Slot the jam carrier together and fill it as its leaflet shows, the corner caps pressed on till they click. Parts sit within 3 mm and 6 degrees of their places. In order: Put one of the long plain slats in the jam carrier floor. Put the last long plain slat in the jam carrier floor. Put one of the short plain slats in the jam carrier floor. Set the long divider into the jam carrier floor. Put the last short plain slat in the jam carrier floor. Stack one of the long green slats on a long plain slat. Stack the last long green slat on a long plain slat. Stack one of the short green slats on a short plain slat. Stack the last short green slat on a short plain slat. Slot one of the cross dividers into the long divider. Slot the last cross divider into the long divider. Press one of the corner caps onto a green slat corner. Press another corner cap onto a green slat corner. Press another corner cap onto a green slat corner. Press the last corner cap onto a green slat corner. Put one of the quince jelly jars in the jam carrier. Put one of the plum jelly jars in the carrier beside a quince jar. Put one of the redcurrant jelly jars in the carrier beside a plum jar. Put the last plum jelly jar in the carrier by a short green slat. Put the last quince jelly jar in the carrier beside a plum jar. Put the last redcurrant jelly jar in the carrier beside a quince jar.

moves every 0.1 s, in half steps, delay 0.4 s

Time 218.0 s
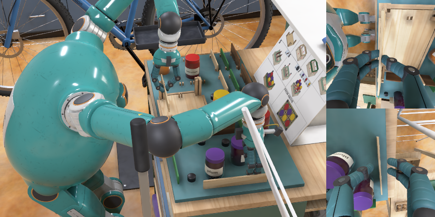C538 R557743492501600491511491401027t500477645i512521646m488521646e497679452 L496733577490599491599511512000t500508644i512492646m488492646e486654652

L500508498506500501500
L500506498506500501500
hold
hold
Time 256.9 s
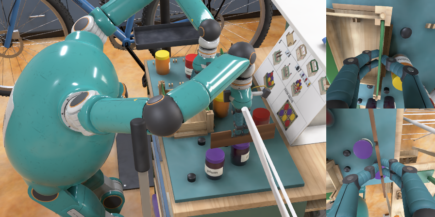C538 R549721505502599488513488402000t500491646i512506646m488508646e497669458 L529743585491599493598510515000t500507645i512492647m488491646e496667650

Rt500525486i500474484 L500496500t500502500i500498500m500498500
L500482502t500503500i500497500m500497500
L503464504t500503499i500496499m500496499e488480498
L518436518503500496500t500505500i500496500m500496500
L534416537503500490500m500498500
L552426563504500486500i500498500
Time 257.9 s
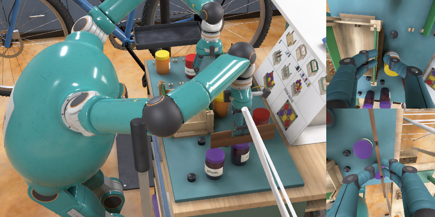C538 R549721505502599488513488402000t500491646i512506646m488508646e497669458 L536727593498600495599503515011t500515645i512486647m488486646e490661653

L567574586507502481500e502532531
L550560563504500484500
L530538536503500490500
L514518516
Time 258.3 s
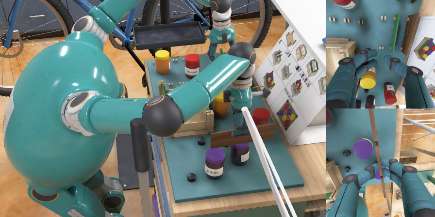C538 R550721505502599488513488402000t500491646i512506646m488508646e497669458 L553733614512599500598488514012t500515645i512485647m488486646e490667662

hold
L500500500500500498500
hold
hold
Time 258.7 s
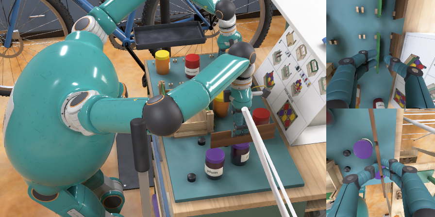C538 R550721505502599488513488402000t500491646i512506646m488508646e497669458 L561742624519598503597481513012t500515645i512485647m488486646e490671664

L498516498
L498534498
L498544500
L500544500
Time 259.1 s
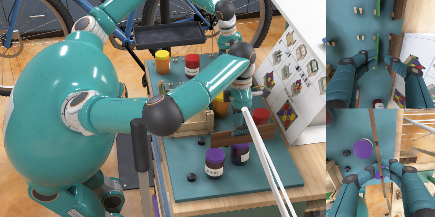C538 R549721505502599488513488402000t500491646i512506646m488508646e497669458 L561742624520598503597480513012t500515645i512485647m488486646e490671665

L500534500
L500522500
L500510498
hold
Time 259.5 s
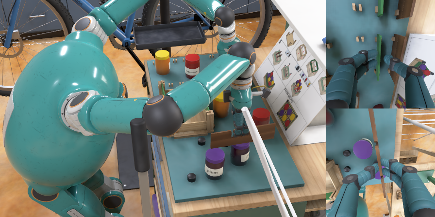C538 R550721505502599488513488402000t500491646i512506646m488508646e497669458 L561751624520598503597480513012t500515645i512485647m488486646e492674665

hold
hold
Lt500495500i500505500m500504500
hold
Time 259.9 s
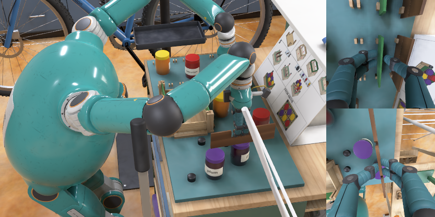C538 R550721505502599488513488402000t500491646i512506646m488508646e497669458 L561754624520598503597480513012t500515645i512485647m488486646e492675665

Lt500495500i500505500m500504500
Lt500495500i500505500m500505500
Lt500495500i500505500
Lt500499500i500501500m500501500
Lt500489494i500509496m500508496
Lt500479487i500517491m500516492
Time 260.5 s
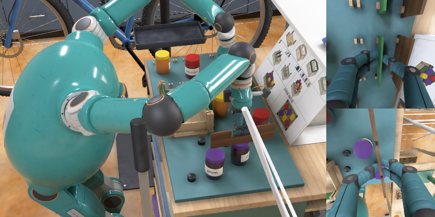C538 R550721505502599488513488402000t500491646i512506646m488508646e497669458 L561754624520598503597480513004t500511646i512490647m488489646e492675665

Lt500472482i500523487m500522488
Lt500474483i500522488m500521489
Lt500474484i500523488m500522489
hold
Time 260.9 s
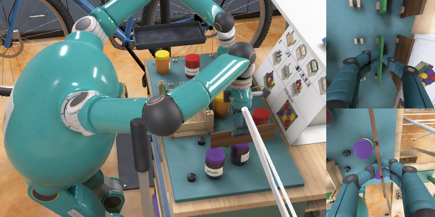C538 R550721505502599488513488402000t500491646i512506646m488508646e497669458 L561754624520598503597480513001t500509645i512491647m488491646e492675665

L502492500
L502478500
L499452496500504500500
L494422487500510502500
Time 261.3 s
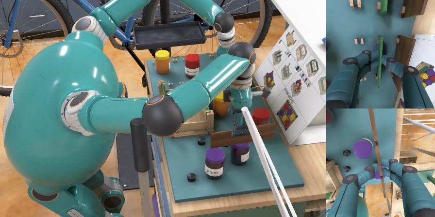C538 R549721505502599488513488402000t500491646i512506646m488508646e497669458 L561754624519598503597480513000t500507644i512491646m488491646e492675665

L484406470497520504500e483460492
L474404452497534506500
L462422433499548510500
L453450411498558512500
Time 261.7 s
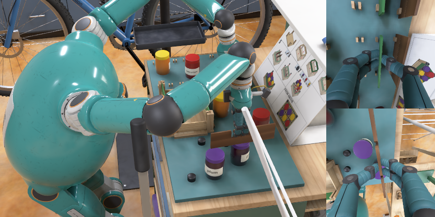C538 R550721505502599488513488402000t500491646i512506646m488508646e497669458 L560746623519598502597481511000t500507644i512492646m488491646e491672665

L447476398500562512500
L441492393500564512500
L440498391502564512500
L440500389504566513500e527498431
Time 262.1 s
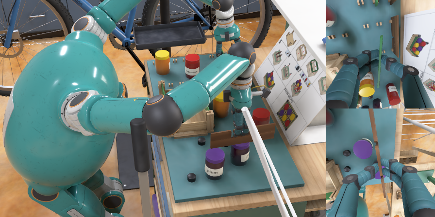C538 R549721505502599488513488402000t500491646i512506646m488508646e497669458 L554728611514599496597486483000t500507644i512492646m488491646e490666660

L442500391504564513500e529500419
L442500391507564511500e523500414
L443500394507564509500e520502406
L448500402507560509500t500476485m500522488
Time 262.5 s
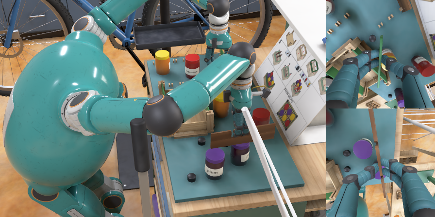C538 R550721505502599488513488402000t500491646i512506646m488508646e497669458 L542726590504600493582493444000t500507644i512492646m488491646e494665652

Rt500525485i500475485 L456504420507552507500
L466506439505542505500
L477512459504528503500
L489520478502514500500
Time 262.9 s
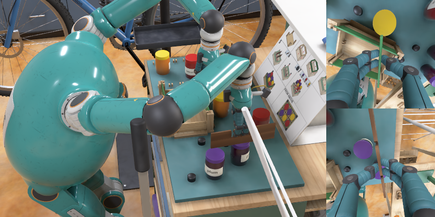C538 R550721505502599488513488402000t500491646i512506646m488508646e497669458 L528726564493600501541504409000t500507644i512492646m488491646e500666628

L497518494500506500500
hold
L500502500
hold
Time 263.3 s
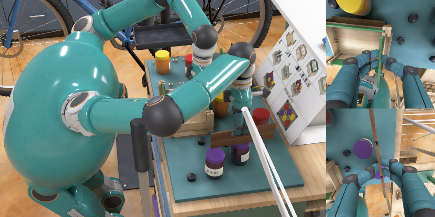C538 R549721505502599488513488402000t500491645i512506646m488508646e497669458 L521728552491599507514509401000t500507644i512492646m488491646e501668617

L500500500
L502504500498500500500
L502510500494498501500
L502514500
L504514501498498502500
